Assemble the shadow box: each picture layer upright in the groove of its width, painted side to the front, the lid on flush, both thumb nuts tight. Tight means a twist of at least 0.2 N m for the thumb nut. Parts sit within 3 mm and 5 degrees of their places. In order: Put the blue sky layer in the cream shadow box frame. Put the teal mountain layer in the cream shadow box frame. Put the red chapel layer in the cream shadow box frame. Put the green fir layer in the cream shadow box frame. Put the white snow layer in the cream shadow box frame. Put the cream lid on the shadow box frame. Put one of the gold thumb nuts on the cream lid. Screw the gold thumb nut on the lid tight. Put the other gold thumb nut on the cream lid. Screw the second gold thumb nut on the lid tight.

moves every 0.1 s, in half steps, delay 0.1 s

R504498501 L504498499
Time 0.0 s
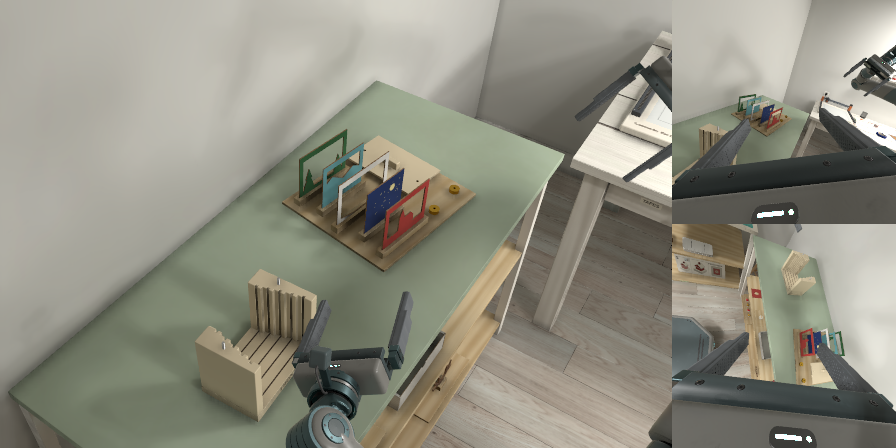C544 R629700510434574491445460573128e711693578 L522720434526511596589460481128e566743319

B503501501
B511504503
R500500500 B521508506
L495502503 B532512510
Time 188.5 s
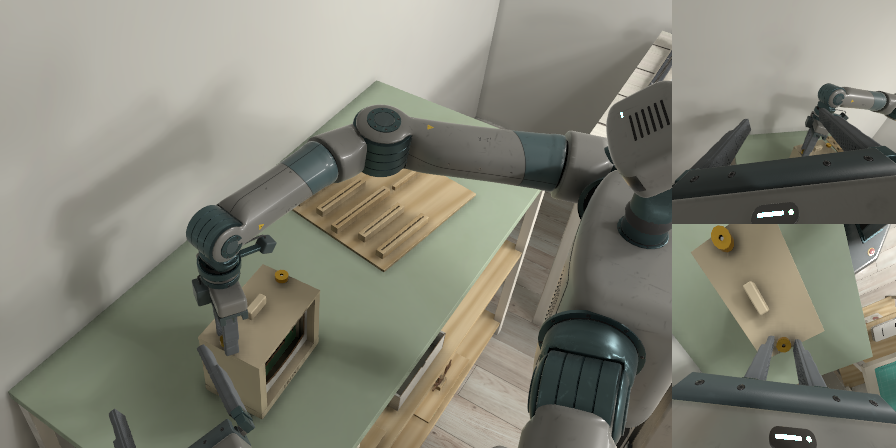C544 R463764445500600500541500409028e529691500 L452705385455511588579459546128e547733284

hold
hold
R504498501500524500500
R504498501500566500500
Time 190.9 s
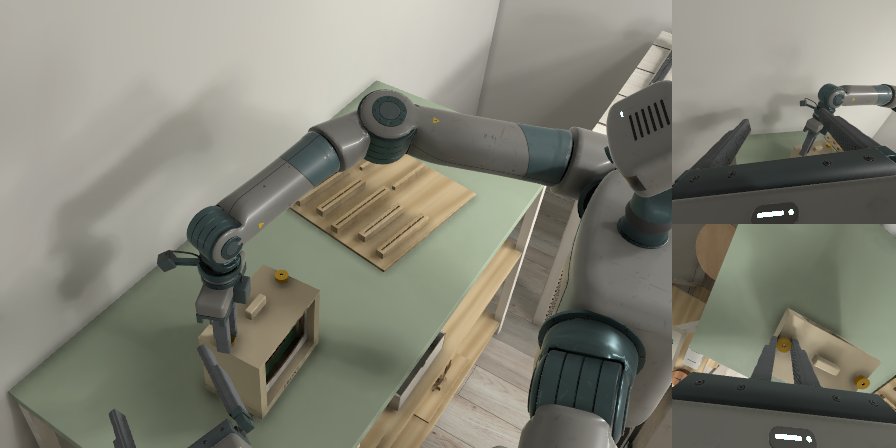C544 R463764445500600500537500593026e530681498 L452705385455511588579459546128e547733284

R504498501498634499500
R504498501498632499500e500484484
R504498501498624499500
R504498501500606500500
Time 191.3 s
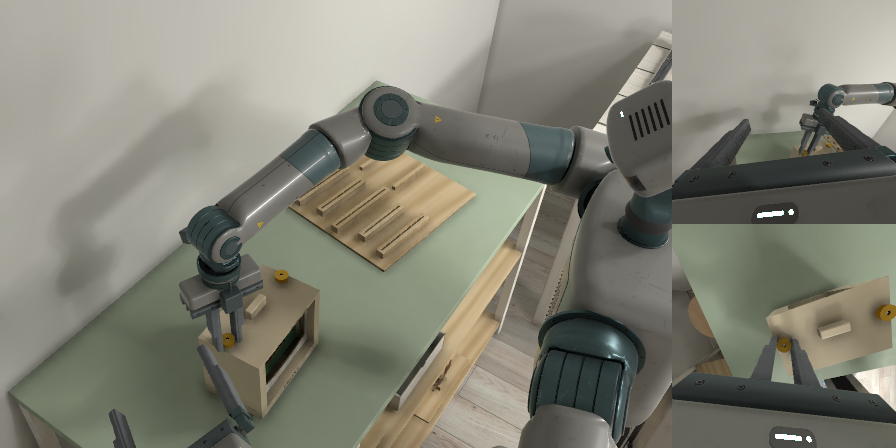C544 R463764445500600500588500547026e530679497 L452705385455511588579459546128e547733284

R504498501500586500500
R504498501500568500500
R504496501500548500500
hold
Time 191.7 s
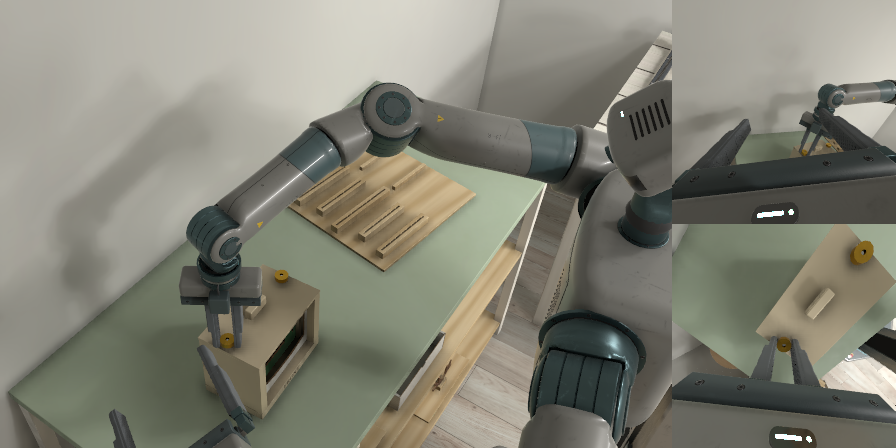C544 R463764445500600500600500497026e530676495 L452705385455511588579459546128e548733284

R504496501500510500500
hold
hold
hold
R503496503500518500500
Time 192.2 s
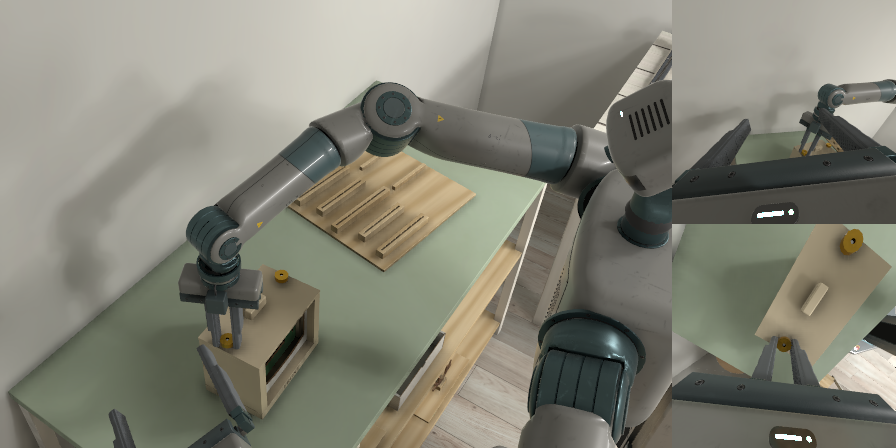C544 R463764445500600500599500489025e530676495 L452705385455511588579459546128e548733284

R503496503500536500500
R503496503500548500500
R504498501500548500500
R504498499500538500500
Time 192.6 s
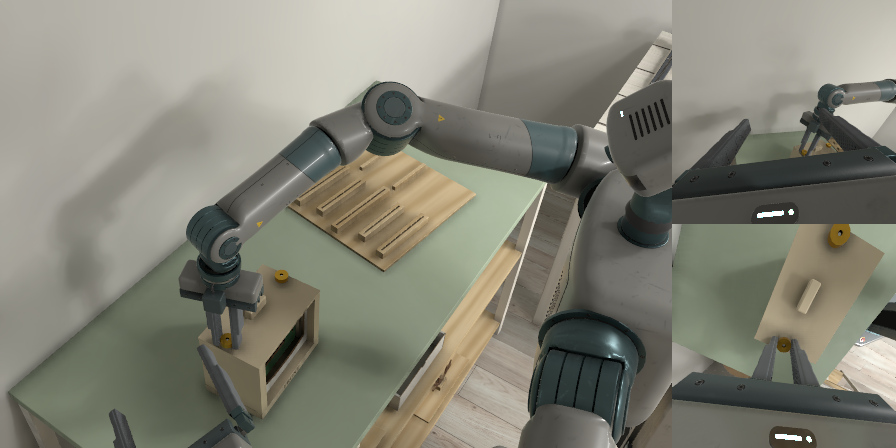C544 R463764445500600500597500475024e530675494 L452705385455511588579459546128e548733284

hold
R504498501
hold
hold
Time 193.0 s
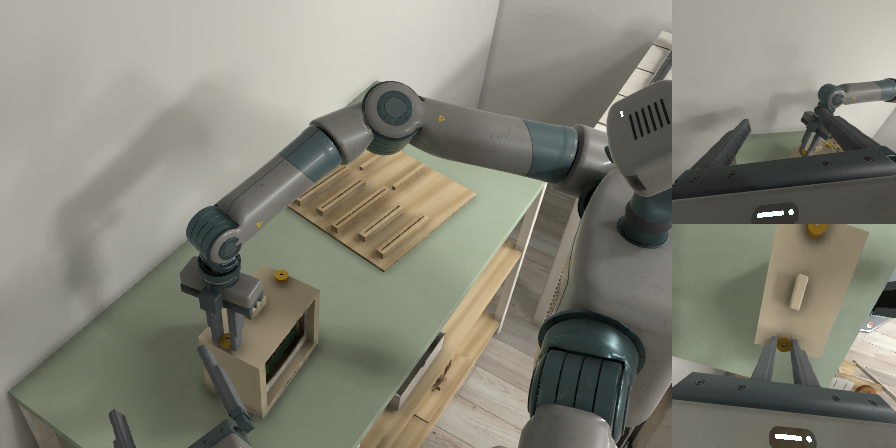C544 R463764445500600500592500460025e531675494 L452705385455511588579459546128e548733284

R504498501500502500517
hold
hold
hold
hold
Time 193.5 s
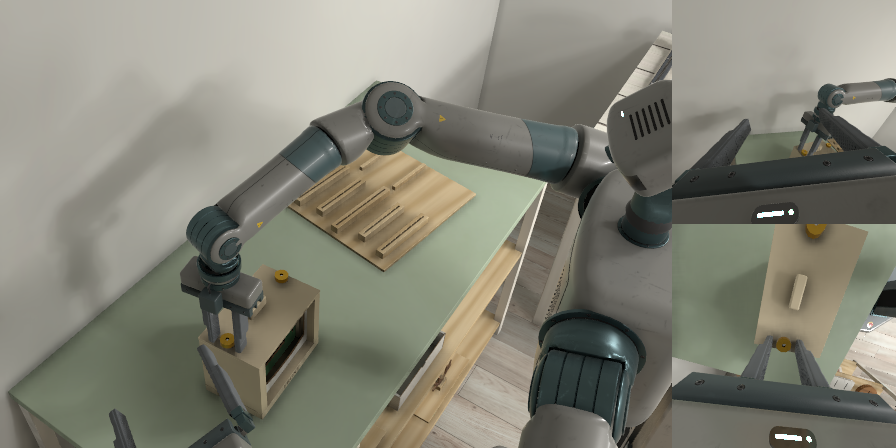C544 R463764445500600500591500459042e531675494 L452705385455511588579459546128e548733284

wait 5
R504474501
R504450501499500502500
R508426502
R516418502501496504500
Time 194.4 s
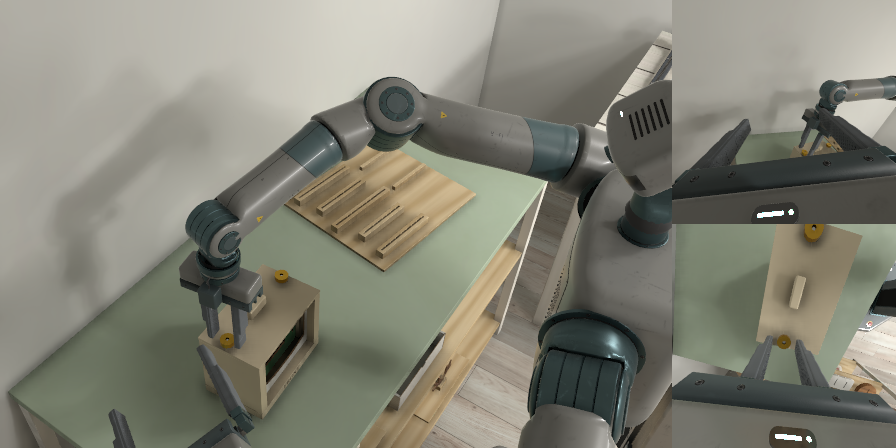C544 R463759445500600500591500459042e531673494 L451705385455511588579459546128e547733284

R529422502502490509500
R541432501503484513500
R558448500505478518500
R571460499506472522500
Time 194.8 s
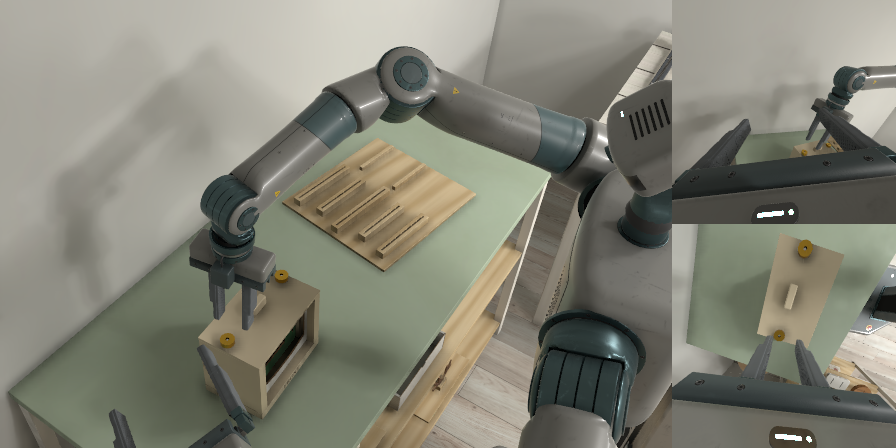C544 R469746445492600501594508467042e536657500 L452705385455511588579459546128e548733284

R579474499506468524500
R581482500506466524500
R579490499506468522500
R571492497505472520500
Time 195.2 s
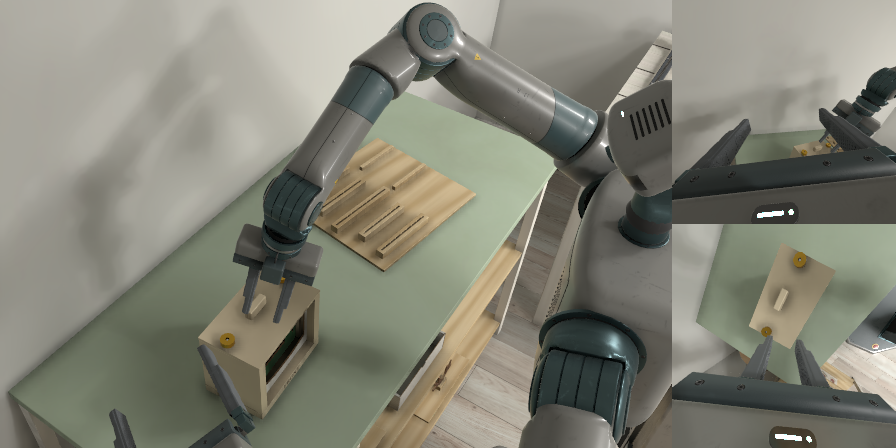C544 R482742445476597502596524487042e544643507 L452705385455511588579459546128e547733284

R561492496504476516500
R551494497503480513500
R537496500504486509500
R527496501502492507500
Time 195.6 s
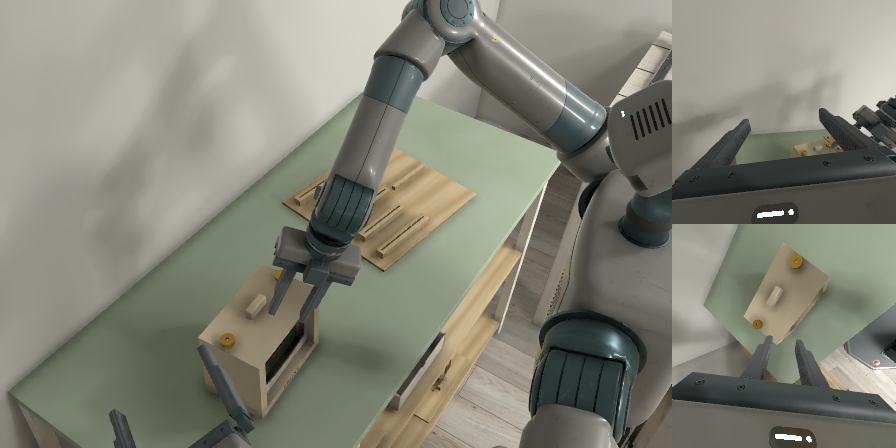C544 R491741444467594501594533500042e550636509 L452705385455511588579459546128e547733284

R516498500501496502500
hold
R504498501
hold
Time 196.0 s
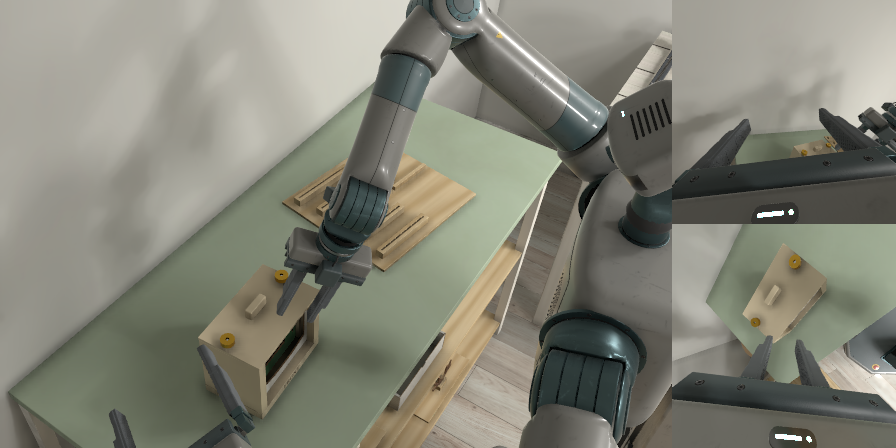C544 R493741444466594501594534502042e550635509 L452705385455511588579459546128e547733284

hold
hold
hold
hold
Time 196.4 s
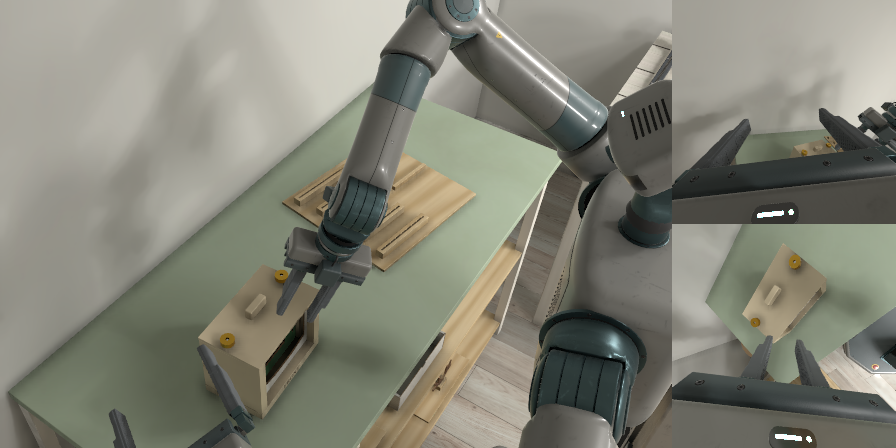C544 R493741444466594501594534502042e550635509 L452705385455511588579459546128e547733284

hold
hold
hold
hold
